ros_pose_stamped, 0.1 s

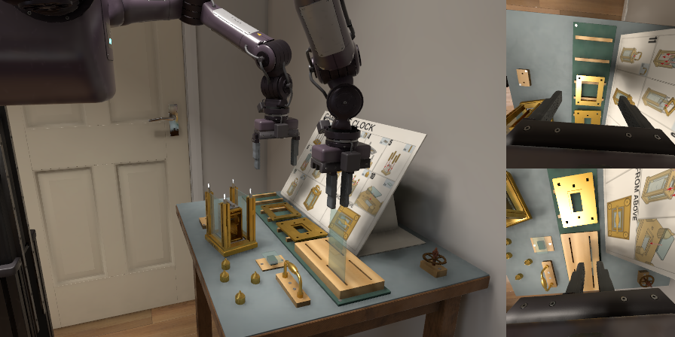R 558 -129 133, 0 0 -100, 100 1 0, 20. L 530 149 147, 0 -1 -100, 100 1 0, 98. Base. Camera 168 -739 411, 30 91 -28, 95 -32 0
right_pose: {position: {x: 0.5581, y: -0.1286, z: 0.1326}, orientation: {x: 0.702, y: 0.712, z: 0.000, w: 0.001}}
right_gripper: {position: 0.0200}
left_pose: {position: {x: 0.5298, y: 0.1490, z: 0.1468}, orientation: {x: 0.705, y: 0.710, z: -0.002, w: 0.002}}
left_gripper: {position: 0.0975}
base: {forward: 0.0000, left: 0.0000, turn_left: 0.000}

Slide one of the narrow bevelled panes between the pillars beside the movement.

right_pose: {position: {x: 0.5579, y: -0.1275, z: 0.1142}, orientation: {x: 0.702, y: 0.712, z: 0.000, w: 0.002}}
left_pose: {position: {x: 0.5298, y: 0.1491, z: 0.1468}, orientation: {x: 0.705, y: 0.710, z: -0.002, w: 0.002}}
base: {forward: -0.0001, left: -0.0001, turn_left: 0.000}
